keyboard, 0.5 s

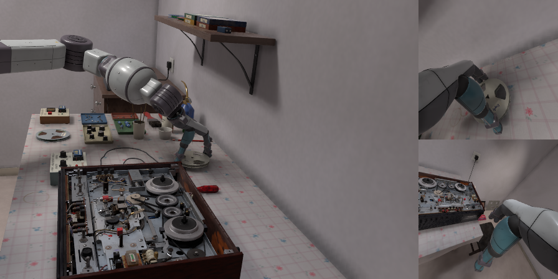R -420 257 591, 0 100 0, 90 0 -43, 119, tips 21 -14 152, 30 130 154, 6 130 155. L -3 542 1309, 2 100 4, -76 4 -65, 119, tips 21 16 151, 30 -127 155, 6 -128 155. Camera 1327, 3 34 94, 100 -10 0

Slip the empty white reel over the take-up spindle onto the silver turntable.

L> r72 s71 e12 x11
